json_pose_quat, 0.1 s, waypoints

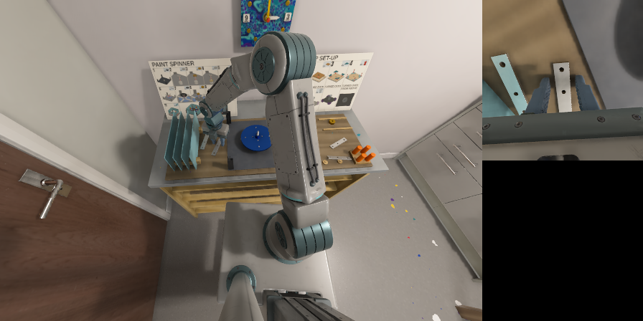R 469 289 24, 0 0 -100, -24 -97 0, 35. Base. Camera -9 154 660, 51 3 -86, 5 -100 0
{"arm": {"position": [0.469, 0.289, 0.024], "rotation": [0.001, 0.993, -0.120, 0.000], "gripper": 0.035}, "base": [0.000, 0.000, 0.000]}

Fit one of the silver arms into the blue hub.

{"arm": {"gripper": 0.012}}
